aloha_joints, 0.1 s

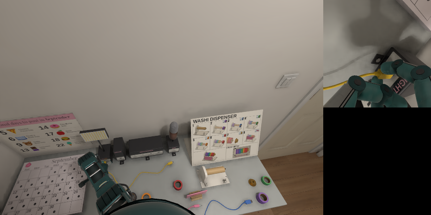R joints -34 27 49 3 -82 35, 509 239 38, 56 -2 -83, 83 -2 56, 24, tips 0 30 106, 13 8 149, -13 8 149. Torso joints 818. Base. Camera 108 -14 913, 67 -12 -74, -18 -98 0
[-0.593, 0.479, 0.850, 0.055, -1.424, 0.609, 0.16, 0.000, 0.030, 0.106, 0.013, 0.008, 0.149, -0.013, 0.008, 0.149, 0.818, 0.000, 0.000, 0.000]

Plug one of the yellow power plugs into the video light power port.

[-0.593, 0.477, 0.854, 0.056, -1.426, 0.610, 0.05, 0.000, 0.029, 0.106, -0.002, -0.001, 0.141, 0.003, -0.002, 0.141, 0.818, 0.000, 0.000, 0.000]
